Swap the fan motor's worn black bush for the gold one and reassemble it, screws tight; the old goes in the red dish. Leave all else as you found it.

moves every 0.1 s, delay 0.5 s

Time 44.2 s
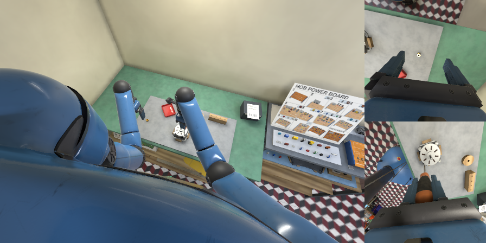C561 R502676346500600500542500591030e532634274 L430690369500600500406500533094e450649294 E525560

R499503499500443500500
R499504499500442500500
R500503499500442500500
R500503499500442500500
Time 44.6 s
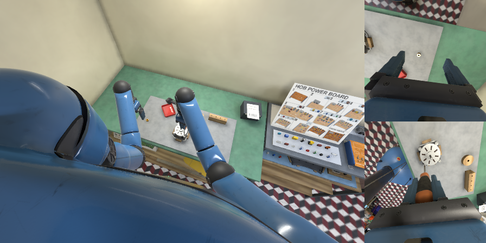C561 R502676346500600500537500593030e532634274 L430690369500600500406500533094e450649294 E525560

R500503499500442500500
R501503499500442500500
R501503499500442500500
R501503499500442500500
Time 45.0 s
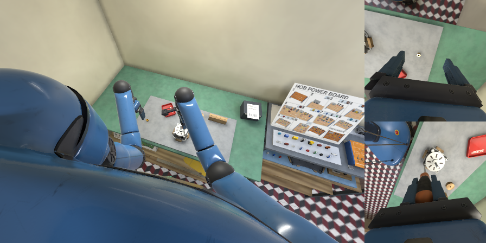C560 R502676346500600500454500589030e532634274 L430690369500600500406500533094e450649294 E525560

R501503499500443500500
R501503499500442500500
R501503500500442500500
R502504500500442500500
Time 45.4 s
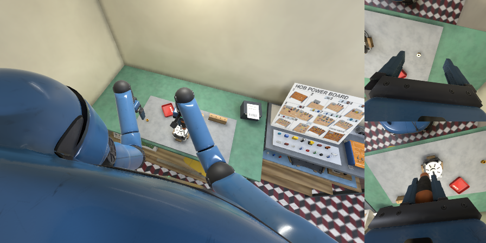C561 R502676345500600500403500522030e532634273 L430690369500600500406500533094e450649294 E525560

R502504500500442500500
R501503500500442500500
R501503501500442500500
R501503501500442500500
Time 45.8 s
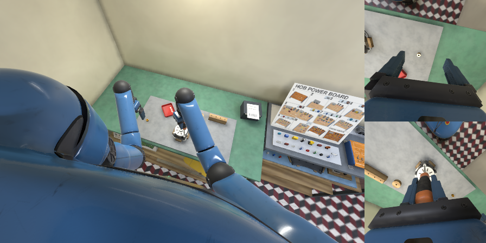C561 R502676345500600500420500440030e532634273 L430690369500600500406500533094e450649294 E525560

R501503501500442501500
R501503501500442501500
R500503501500442501500
R500503501500446500500
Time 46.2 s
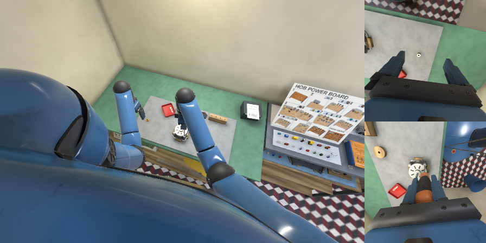C561 R503675345500600500495500400030e532634273 L430690369500600500406500533094e450649294 E525560

R500499501500466500500
R500495500500491500500
R500494499500521500500
R500497499500545500500
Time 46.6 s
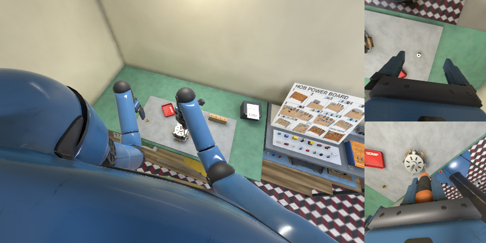C561 R503675345500600500573500432030e532634274 L430690369500600500406500533094e450649294 E525560

R500499498500555500500
R500499498501557500500
R499499499501557500500
R499500499500557500500
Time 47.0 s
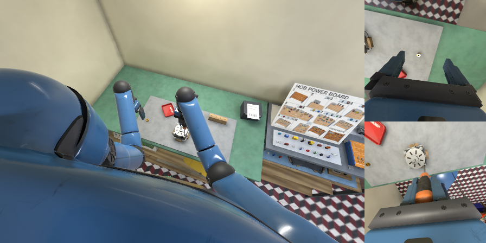C561 R503674345500600500591500460030e532634273 L430690369500600500406500533094e450649293 E525560

R499500499500557500500
R499499500500557500500
R499499500500557500500
R499500500500557500500
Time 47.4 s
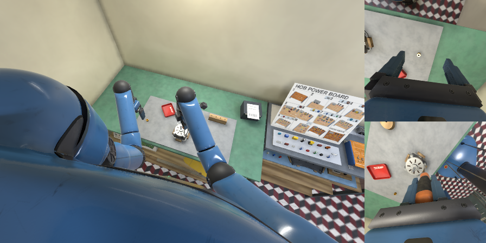C561 R503674345500600500531500405030e532634273 L430690369500600500406500533094e450649294 E525560

R499500500500556500500
R499499500500556500500
R499499500500557500500
R499499501500557500500
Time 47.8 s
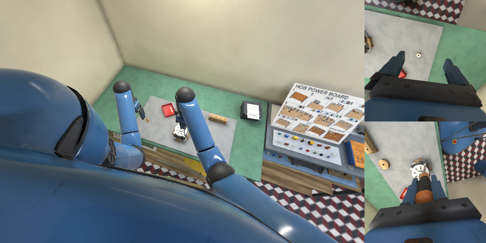C561 R502674345500600500447500415030e532634273 L430690369500600500406500533094e450649294 E525560

R499499501501557500500
R500500501501557500500
R500500501500556500500
R501499501500557500500
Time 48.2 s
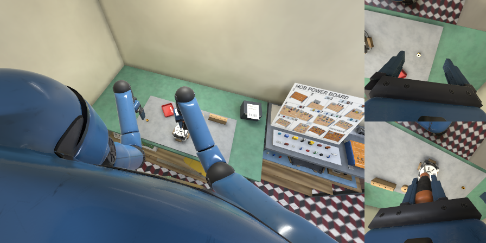C561 R502674345500600500401500485030e532634273 L430690369500600500406500533094e450649294 E525560

R501499501500557500500
R501500500500557500500
R501500500501557500500
R501500500501553500500
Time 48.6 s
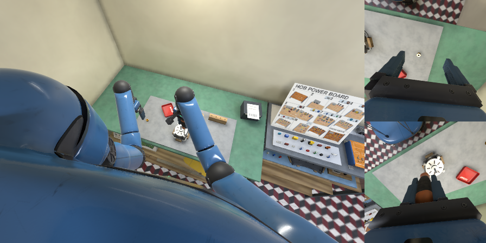C561 R502674345500600500425500566030e532634273 L430690369500600500406500533094e450649294 E525560

R501504500500533500500
R500508500
R500506500
R500503500500500500500
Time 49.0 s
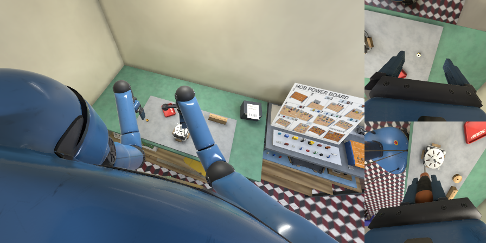C561 R502674345500600500503500600030e532633274 L430690369500600500406500533094e450649294 E525560

hold
hold
R500503500500476500500
R499503499500451500500
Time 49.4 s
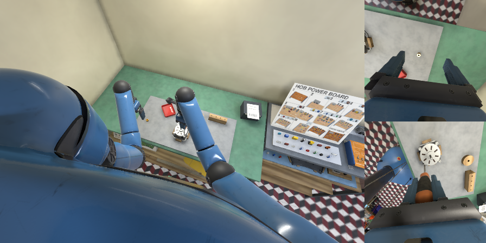C561 R502676346500600500542500591030e532634274 L430690369500600500406500533094e450649294 E525560

R499503499500443500500
R499503499500443500500
R500503499500443500500
R500503499500443500500
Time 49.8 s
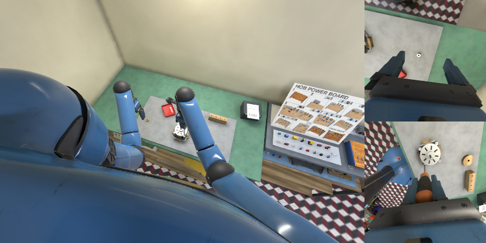C561 R502675346500600500538500593030e532633274 L430690369500600500406500533094e450649294 E525560

R500503499500443500500
R501504499500442500500
R501504499500442500500
R501504499500443500500
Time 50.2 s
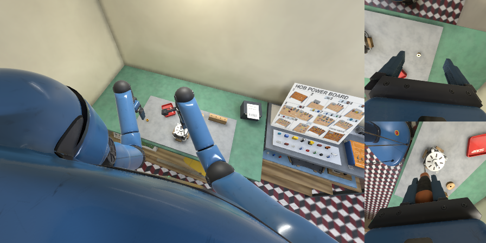C561 R502675346500600500456500590030e532633274 L430690369500600500406500533094e450649294 E525560

R501504499500443500500
R501503499500442500500
R501503499500442500500
R502503500500443500500
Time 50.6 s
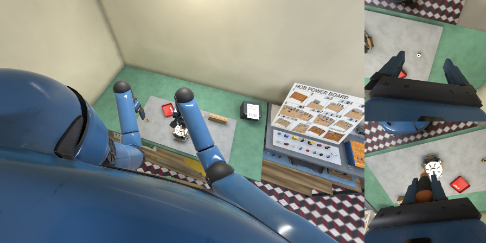C561 R502675345500600500403500524030e532634274 L430690369500600500406500533094e450649294 E525560

R502503500500443500500
R501503500500442500500
R501503500500442500500
R501503501500443500500
